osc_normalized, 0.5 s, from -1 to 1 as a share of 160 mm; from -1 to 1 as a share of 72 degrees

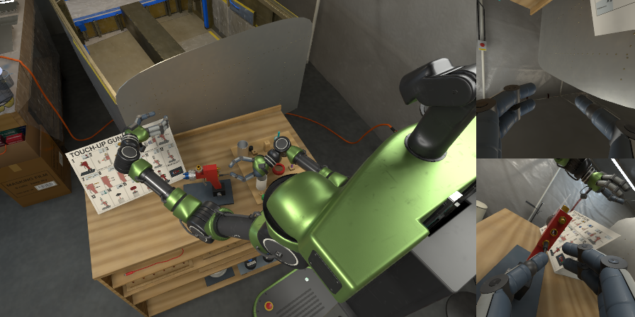R 560 96 1036, 40 92 0, 70 -31 64, 18, tips 0 -18 145, 12 17 146, -12 16 147. L 792 285 1248, 42 -90 -11, 91 42 -4, 51, tips 0 34 145, 12 -33 146, -12 -34 146. Base. Camera -84 457 2066, 52 -32 -79, -53 -85 -1

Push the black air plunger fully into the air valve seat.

[0.011, 0.026, -0.005, 0.000, 0.000, 0.000, 0.71, 0.000, 0.000, 0.000, 0.000, 0.000, 0.000, 0.000, 0.000, 0.000, 0.000, 0.000, 0.000, 0.000, 0.000, 0.000, 0.20, 0.000, 0.000, 0.000, 0.000, 0.000, 0.000, 0.000, 0.000, 0.000, 0.000, 0.000, 0.000]
